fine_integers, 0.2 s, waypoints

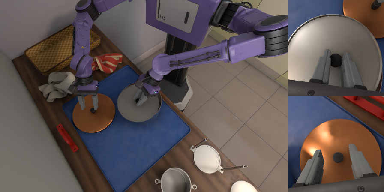R 671 -123 90, 47 28 -84, 52 -85 0, 50. L 532 58 117, 50 -22 -84, -40 -91 0, 23. Base. Camera 788 258 774, -39 -26 -88, -55 84 0
67100,-12310,8998,-27660,-7790,-8216,4958,53159,5794,11674,28422,-6014,8491,2349,0,0,0

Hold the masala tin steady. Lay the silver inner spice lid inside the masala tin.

67074,-12220,7080,-27660,-7802,-8230,4958,50734,5412,11061,28400,-6095,8441,1280,-7,-1,4
